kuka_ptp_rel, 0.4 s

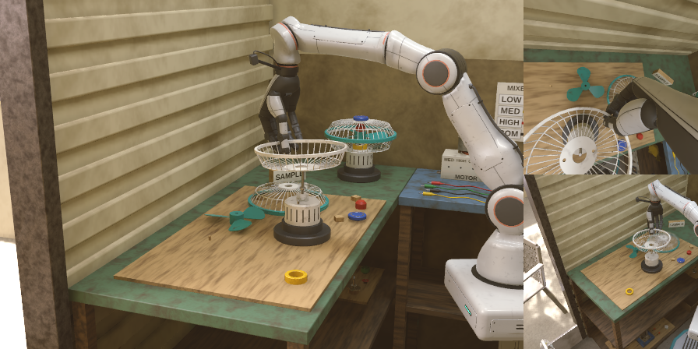R joints 30 26 59 -37 108 -3, 592 -271 1078, -23 47 -85, 41 -75 -52, 0, tips 22 63 176, 30 78 178, 7 75 178, -18 71 173, -39 73 155. Torso joints 412. Camera 665 1515 1490, -1 -96 -26, -100 1 0

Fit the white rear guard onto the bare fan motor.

PTP_REL {A1 0.42, A2 0.19, A3 7.35, A4 5.45, A5 -9.02, A6 2.19}
SET_middle({middle_x -0.5, middle_y -1.1, middle_z -1.1})
